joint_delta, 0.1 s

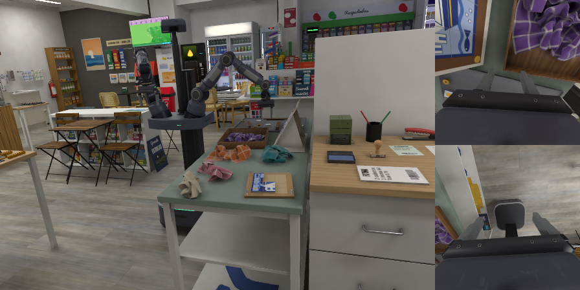R joints -46 35 -18 83 -7 74 33, 445 4 306, 0 0 -100, 0 -100 0, 110. L joints 79 26 -16 83 10 52 -86, 62 689 132, 0 0 -100, 19 -98 0, 57. Torso joints 558. Base. Camera 2145 1058 576, -90 -32 -28, -32 95 -8

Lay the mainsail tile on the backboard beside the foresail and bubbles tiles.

R500501500499500501500500 L500500500499500500500500 B477498500
